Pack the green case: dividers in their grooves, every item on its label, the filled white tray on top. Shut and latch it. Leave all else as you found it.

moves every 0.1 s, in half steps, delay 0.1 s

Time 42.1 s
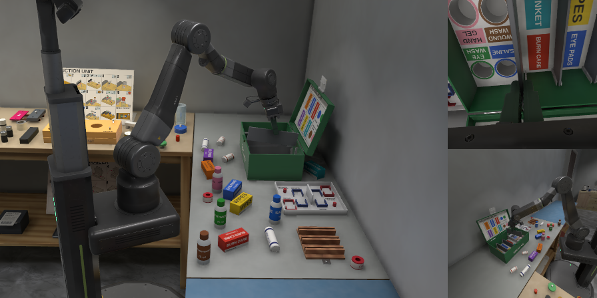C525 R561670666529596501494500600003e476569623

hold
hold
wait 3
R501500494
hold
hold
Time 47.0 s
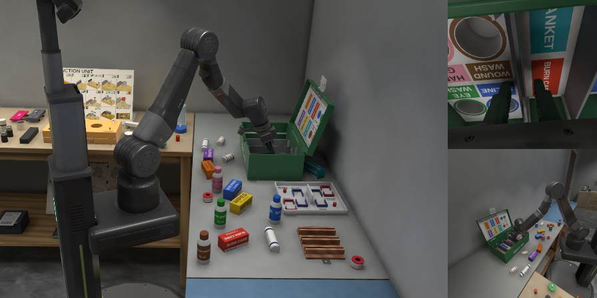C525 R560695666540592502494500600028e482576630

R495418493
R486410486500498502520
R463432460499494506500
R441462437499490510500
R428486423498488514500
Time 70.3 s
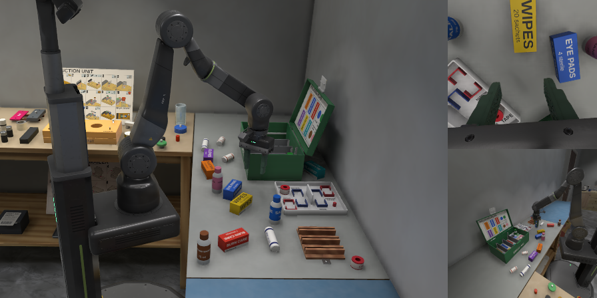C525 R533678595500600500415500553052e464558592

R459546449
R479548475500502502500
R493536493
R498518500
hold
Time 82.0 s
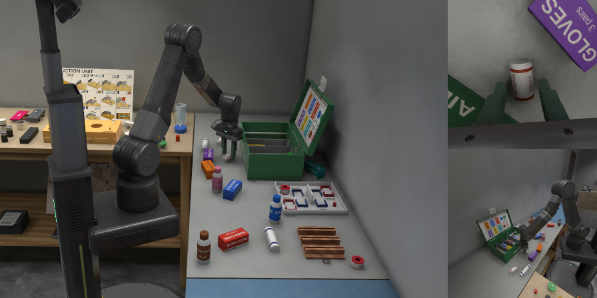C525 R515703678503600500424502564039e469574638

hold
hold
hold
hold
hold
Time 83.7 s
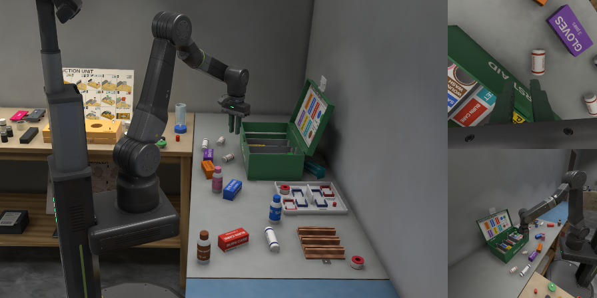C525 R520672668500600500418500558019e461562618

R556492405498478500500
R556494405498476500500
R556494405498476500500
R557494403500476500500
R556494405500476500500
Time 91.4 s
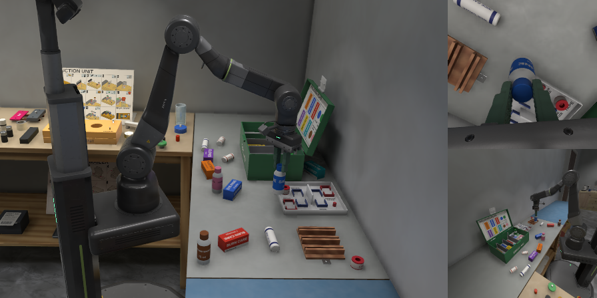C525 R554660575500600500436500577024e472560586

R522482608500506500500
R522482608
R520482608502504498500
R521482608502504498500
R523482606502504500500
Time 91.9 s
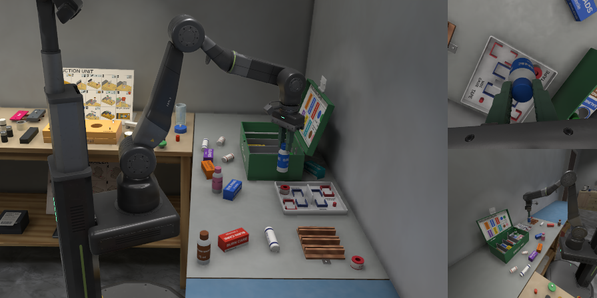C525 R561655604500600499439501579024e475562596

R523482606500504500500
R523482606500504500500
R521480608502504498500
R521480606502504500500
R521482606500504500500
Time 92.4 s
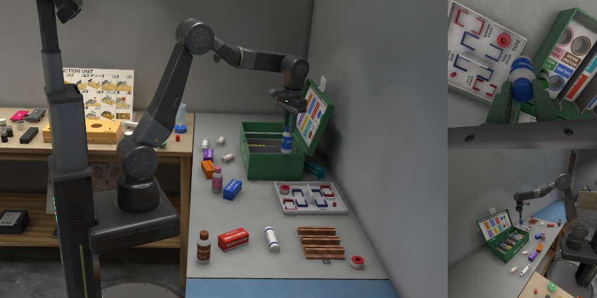C525 R566651630500600500442500581024e480566605

R523484606500504500500
R521490602502504498500
R516522581502504498500
R510562556
R504590527
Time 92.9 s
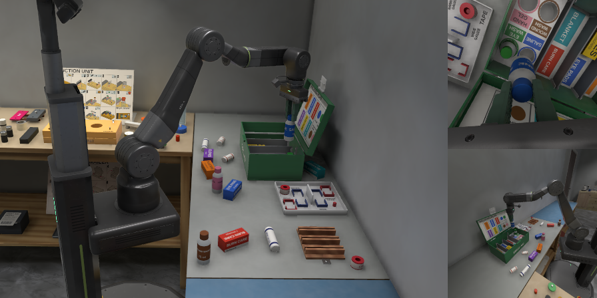C525 R572655657500600500445500583024e489576621

R501598506
R498582498
R498556498
R498526498
R498506498
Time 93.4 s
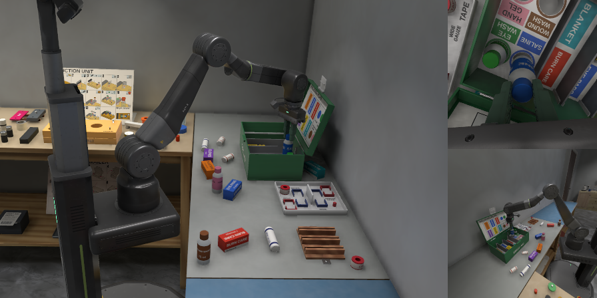C525 R573673658500600500445500583024e493579624

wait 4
R498498498
hold
hold
R498498498
hold
hold
R498508500
R500518500
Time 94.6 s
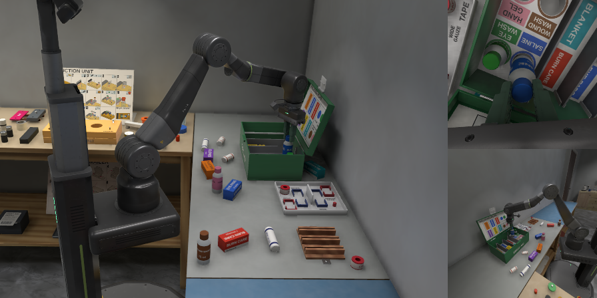C525 R573674658500600500445500583024e494580624

R500524500
R498524498
R498528498
R498532498
R498534500
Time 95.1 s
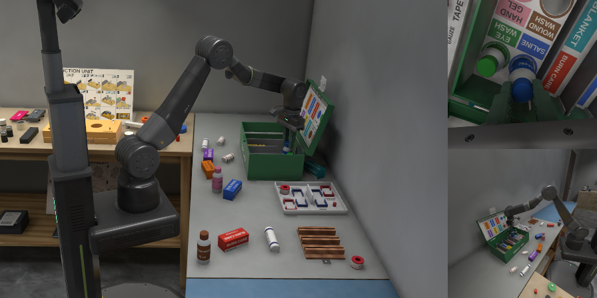C525 R573682658500600500445500583024e496582625

R498530500
R498518498
hold
hold
hold
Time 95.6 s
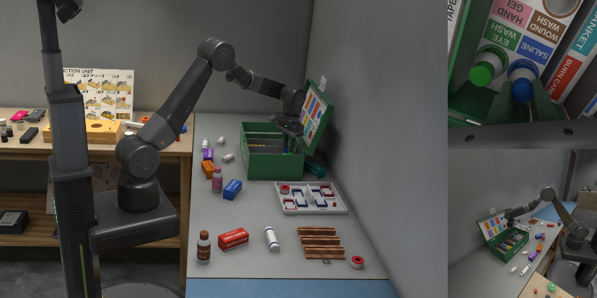C525 R573686658500600500445500583024e497584626

R498498500500500500510
R498498500500500500509
hold
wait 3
R500484500
R500458500
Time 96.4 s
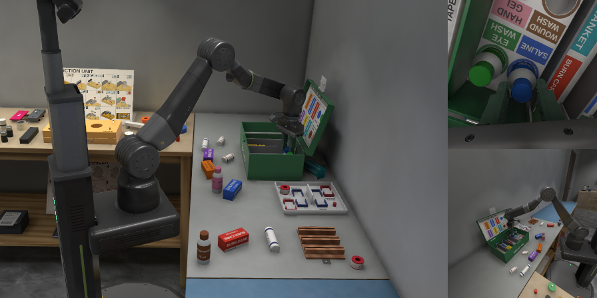C525 R573686658500600500445500583033e497584626

R494430499
R486410502500498500500
R462422511503494496506
R428462524505490495500
R405496530505488493500
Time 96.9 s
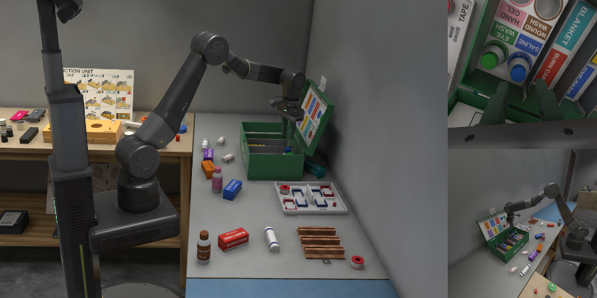C525 R569669659501600501443500582033e490577623

R398510536505486491500
R396514535507486491500
R396516533507486493500
R398516534507486493500
R398516534507484493500
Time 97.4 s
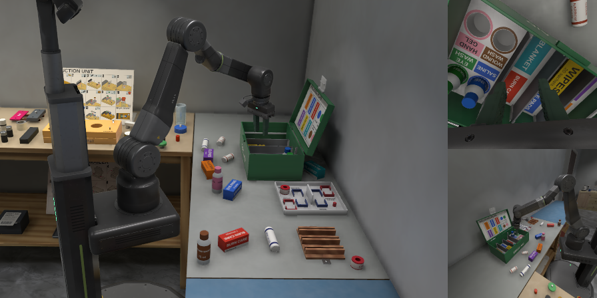C525 R543671668509599507434501575039e471566620

R398518534507484493500
R400524532509486495500
R417544526507490497500
R449572515505494497500
R479582507502496498500
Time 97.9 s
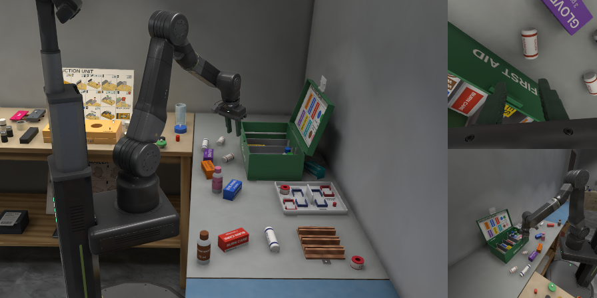C525 R517679677513598514425500566039e458562619

R494568501
R498542498
hold
hold
R500498498
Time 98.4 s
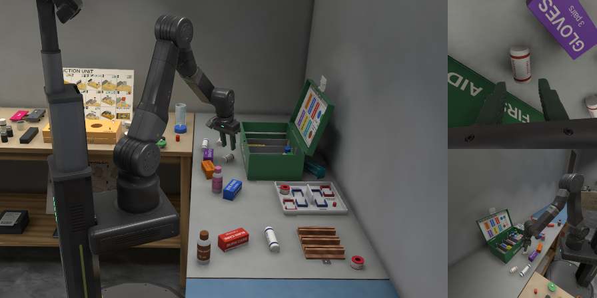C525 R514694678514598515424501564039e462566627

hold
hold
R498518498
R499538496500502500500
R501546496
R501540496
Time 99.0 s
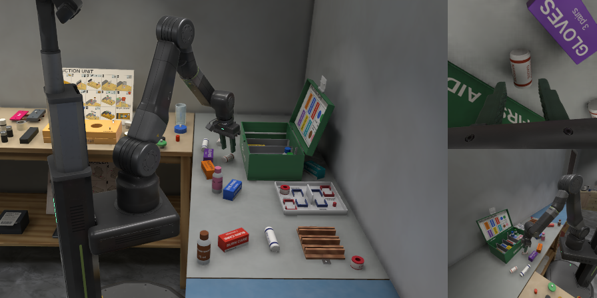C525 R514698678514598515424500565039e464568630

R499536496
R498530498
R500518500
hold
R498498498
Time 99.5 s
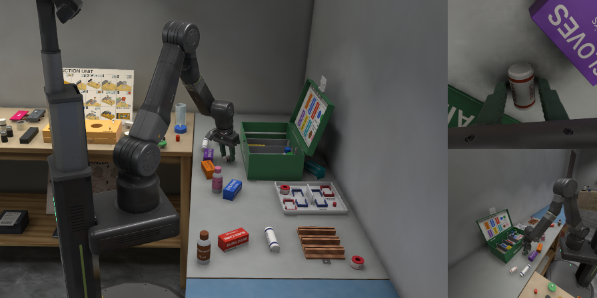C525 R514707678514598515424501565039e467572636

R498498498500500500480
hold
R500498498
hold
hold
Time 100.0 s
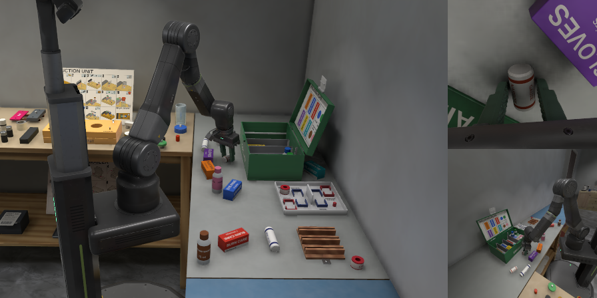C525 R514707678514598515424501565024e467572636

hold
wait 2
R498470498
R498438498
R498408498
R501394496
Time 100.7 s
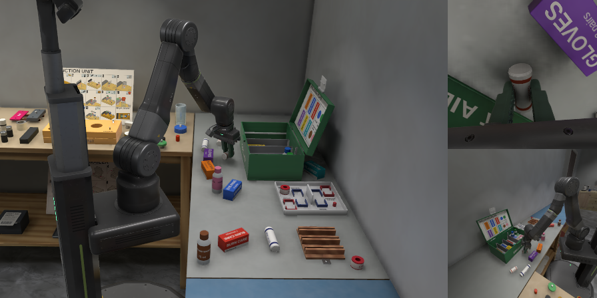C525 R514700678514598515424501565019e465569632

R509388483500496500500
R519396466500492500500
R535424440500486500500
R548454418500480500500
R556482405500476500500
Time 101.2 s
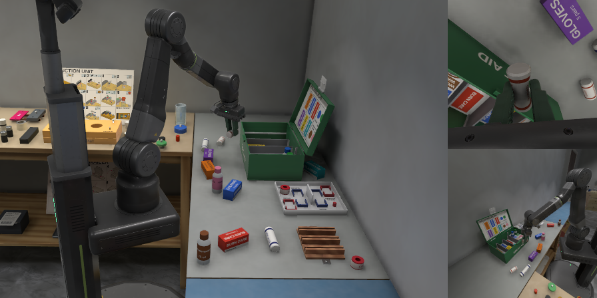C525 R520673669513598517419500559019e457559610

R559498403500476500500
R559506402500476500500
R559506402498476500500
R559504402498476500500
R559504402498476500500
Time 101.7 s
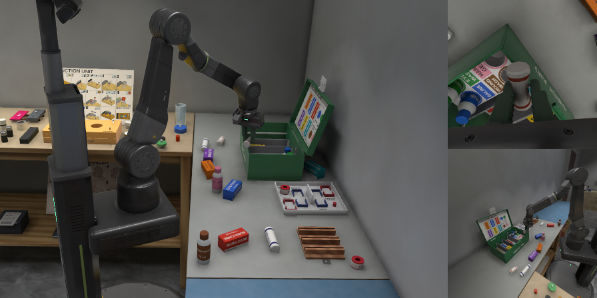C525 R534673645509598519409500541019e462559604

R559504402498474500500
R559504402500474498500
R557506401500476498500
R557506401498476500500
R559506404498476500500
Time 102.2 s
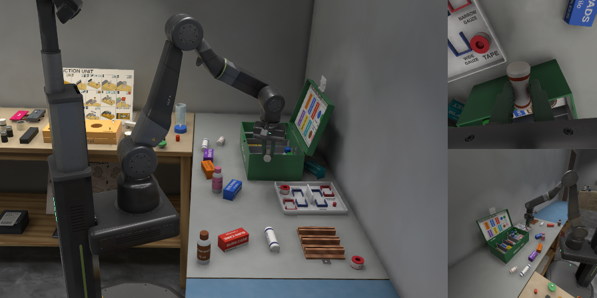C525 R552675616504598521402500517019e477563596

R558508405498476500500
R554524409498476500500
R546546418500480500500
R535574440500486498500
R520592462498490498500
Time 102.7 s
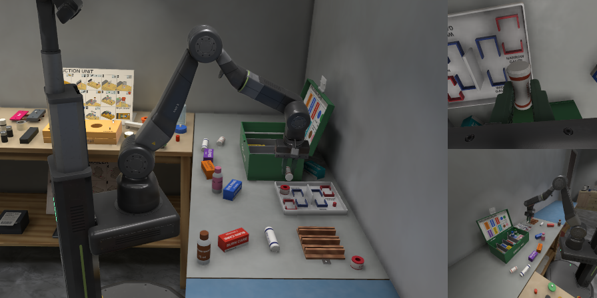C525 R565680594499598521400499498019e491569590

R506582485
R501558496
R498528502
hold
R498498502
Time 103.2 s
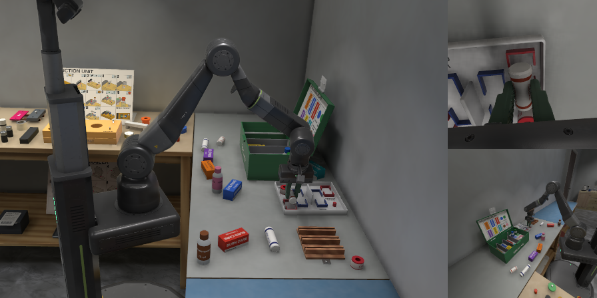C525 R568699589498598521400500494019e502577588

hold
hold
hold
R498498502
hold
hold
R498498502
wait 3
R498508500
R496516499
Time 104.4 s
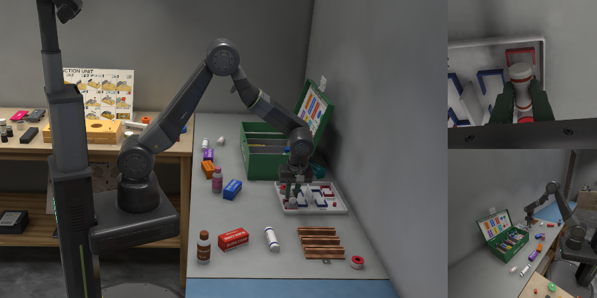C525 R568699590499598520400500494019e503577589

R496520499
R498518502
R498520502
R498518500500500500510
R498510500
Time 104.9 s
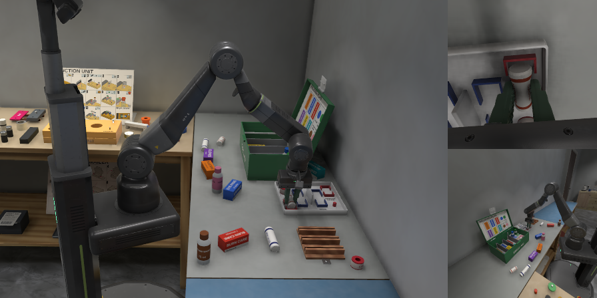C525 R568704590499598520400500494019e505579589

hold
hold
hold
hold
R498472500
R496444499
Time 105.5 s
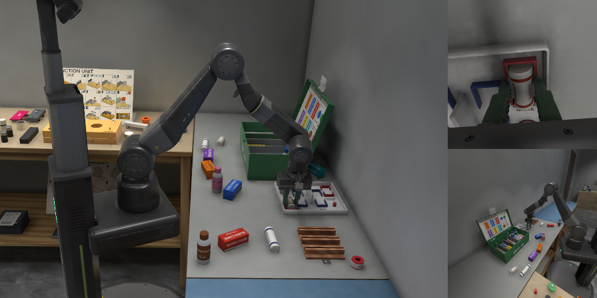C525 R568705590499598520400500494029e506580589

R493418495500502500500
R484410486500504500508
R461428462498510500500
R441456437494516499500
R430474423494518501500
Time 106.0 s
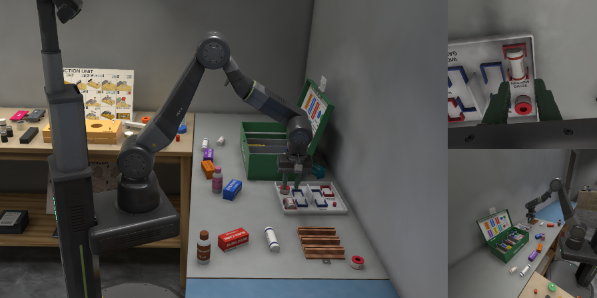C525 R564687586500598520400500497037e493570586

R426482422494518501500
R425486422494518501500
R425484422494518501500
R426484422494520501500
R426484422492520501500
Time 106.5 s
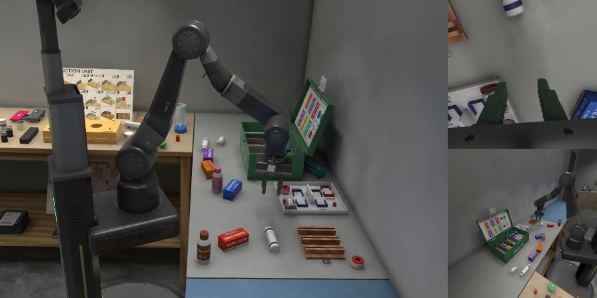C525 R543681563503599514401500516037e475561578

R425484422492518503500
R425486422493518503500
R426486422493518503500
R426484422494520501500
R426484422493520503500
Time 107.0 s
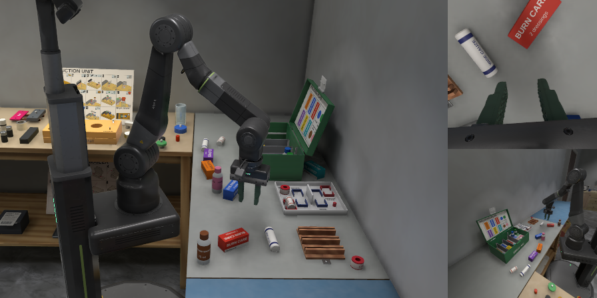C525 R526678544503600509405500532037e464558575

R425486422493518503500
R427486421493518503500
R426484422493518503500
R428484425493518505500
R432488429493518505500
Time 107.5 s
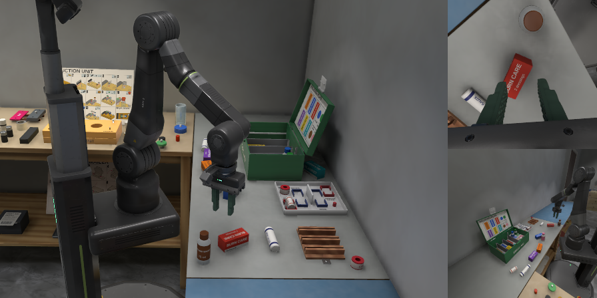C525 R506674522502600503412500548037e455556572

R451502448495514503500
R472514470
R490514488498502502500
hold
hold
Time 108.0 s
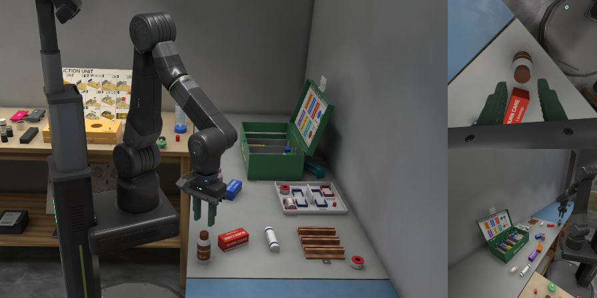C525 R495675511500600500418500557037e454556568

hold
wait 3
R502500502
hold
hold
hold
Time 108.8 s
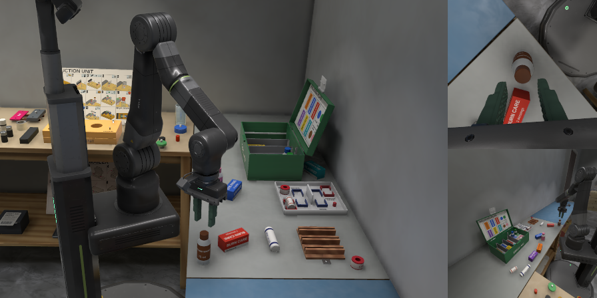C525 R495675511500600500418500557037e454556568

R500518502
R500536502
R500544502
R499542504
R499536504
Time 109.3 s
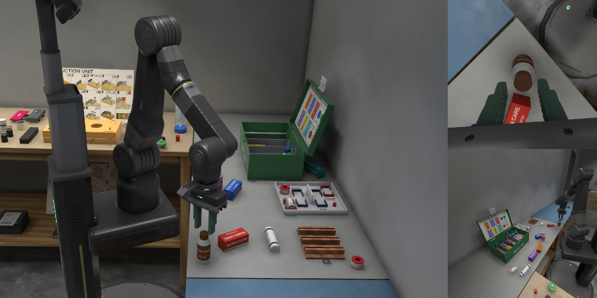C525 R495682511500600500418500557037e458558565

R500530502
R500518502
hold
hold
R498498502500500500483
hold
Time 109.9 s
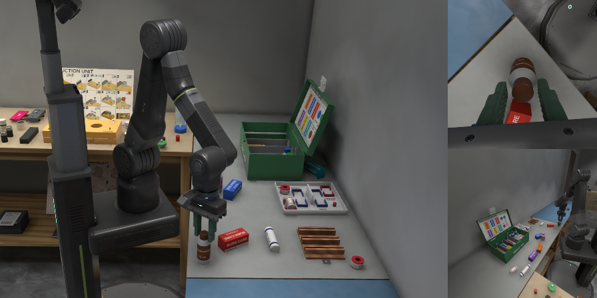C525 R495688511500600500418500557037e462559561

R500498500
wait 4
R500500502500500500495
hold
hold
R499472504
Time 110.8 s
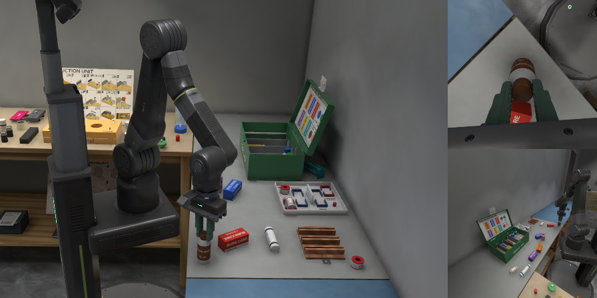C525 R495688511500600500418500557024e462559561

R501440506
R505414521
R512406540
R520422568500502500500
R529446589
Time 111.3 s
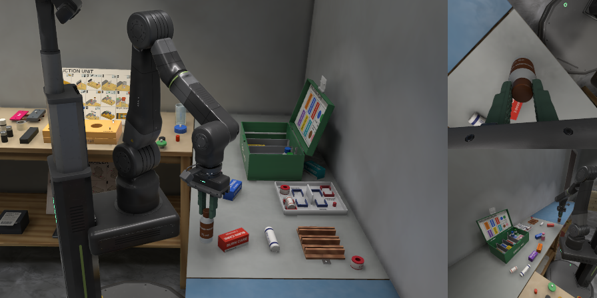C525 R497670517500600500418500557024e451556572

R534468602500502500500
R535482608
R536490610502502498500
R537490608502504498500
R537490608
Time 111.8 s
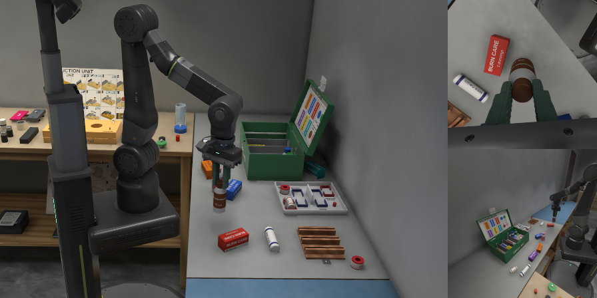C525 R507662547500600499419500559024e438554583

R536490610502502500500
R538490611502502500500
R538490611
R536490610502504498500
R537490608
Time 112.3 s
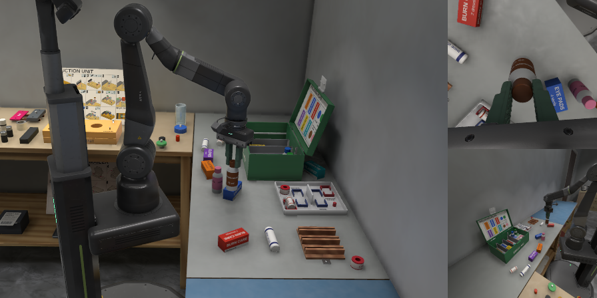C525 R517659576500600499421500561024e438554584

R537490608502502500500
R538490611500502500500
R538490611500504500500
R536490610
R539490609502502500500
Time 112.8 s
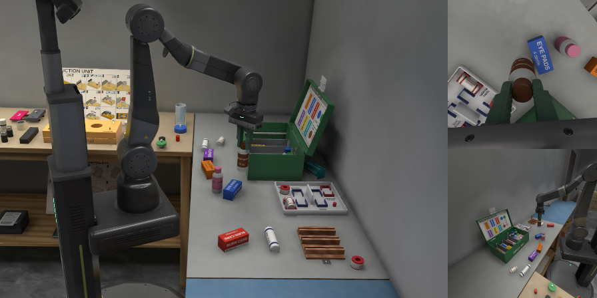C525 R527656605500600499422501563024e447554589

R539490609502502500500
R537490608502502500500
R536490610502504498500
R536490610
R537494608
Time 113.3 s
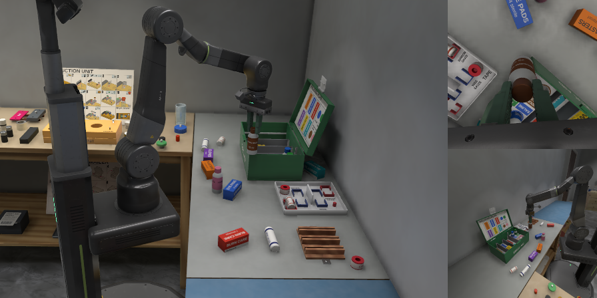C525 R536653634500600500424500565024e459557600

R535510604500502500500
R534530596
R526562573502502500500
R516584545
R505580519
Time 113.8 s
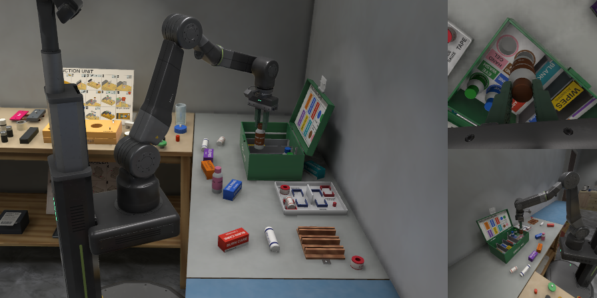C525 R544663655500600499425500566024e470563613

R499558504
R498530498
hold
hold
hold
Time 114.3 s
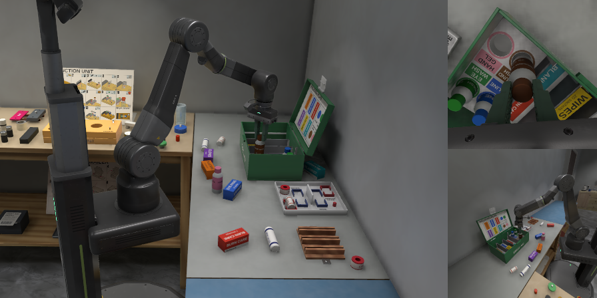C525 R544673657500600500425500566024e475567618

hold
hold
R499498496
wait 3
R498508498
R496518497
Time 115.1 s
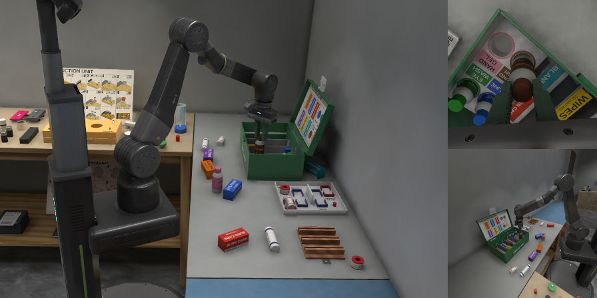C525 R544674656500600500425500566024e475567618

R498524498
R498524498
R498528498
R498532498
R498534498
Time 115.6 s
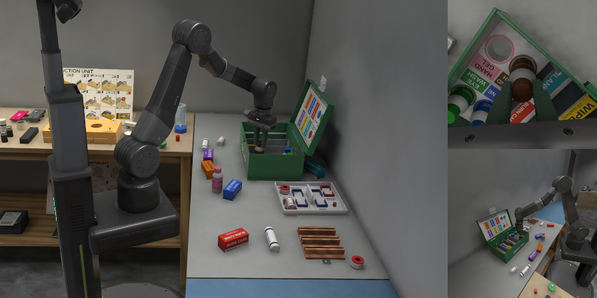C525 R544681656500600500425500566024e477569620

R498530500
R498518500
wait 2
R498498498500500500510
R498498498500500500509
hold
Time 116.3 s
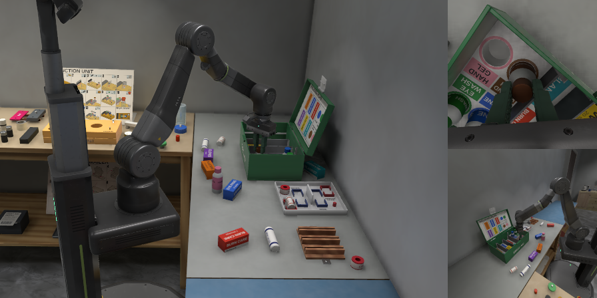C525 R544686656500600500425500566024e479571622

hold
hold
hold
R500494498
R500472498
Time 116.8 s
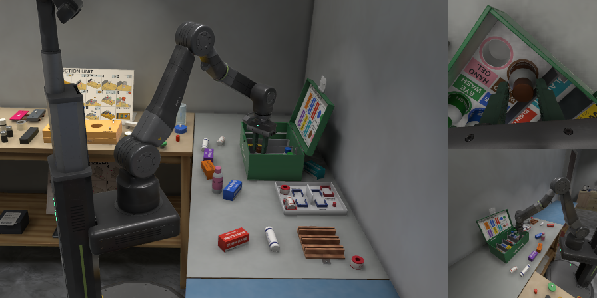C525 R544686656500600500425500566033e479570622

R498446498
R495420491500502500500
R493410479500502500519
R488438446500504500500
R481476412500506500500
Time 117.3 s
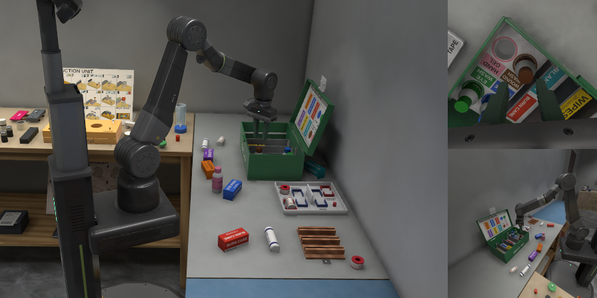C525 R543669653500600500426500567033e473566616

R477500396500506500500
R475508393500506500500
R475512393500506500500
R475512393498506500500
R475510393498508500500
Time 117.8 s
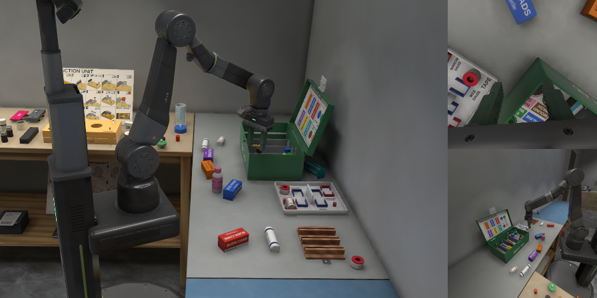C525 R537670625500600501430500571052e465560602

R475510393498508500500
R477512394500506500500
R477512396500506500500
R475512395498506500500
R475512395498506500500
